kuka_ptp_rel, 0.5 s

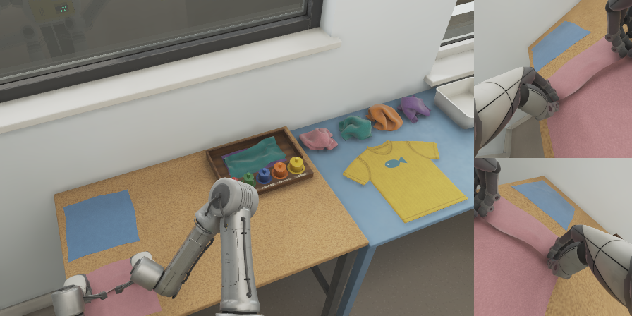R joints 109 46 -125 134 38 -62 131, 545 -69 16, -1 0 -100, 100 1 -1, 1, tips 19 50 129, 25 63 134, 6 70 133, -11 68 132. L joints 59 51 -70 137 35 -95 93, 544 114 15, -1 0 -100, -100 -1 1, 0, tips 18 -48 131, 24 -63 134, 6 -63 134, -11 -63 131. Torso joints 562. Base. Camera -225 -116 1338, 64 -24 -73, -37 -93 -2

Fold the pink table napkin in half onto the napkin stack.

R: GRIP(7.9)
R: SET_thumb({thumb_x -2.5, thumb_y -19.7, thumb_z 9.0})
R: SET_index({index_x 2.2, index_y 10.2, index_z 5.4})
R: SET_middle({middle_x 0.0, middle_y 3.7, middle_z 2.7})
R: SET_ring({ring_x 0.0, ring_y -1.6, ring_z 0.0})
L: GRIP(6.2)
L: SET_thumb({thumb_x -0.7, thumb_y 9.3, thumb_z 2.7})
L: SET_index({index_x 0.5, index_y -3.6, index_z 1.6})
L: SET_middle({middle_x 0.0, middle_y -1.0, middle_z 1.7})
L: SET_ring({ring_x 0.0, ring_y 1.1, ring_z -0.1})
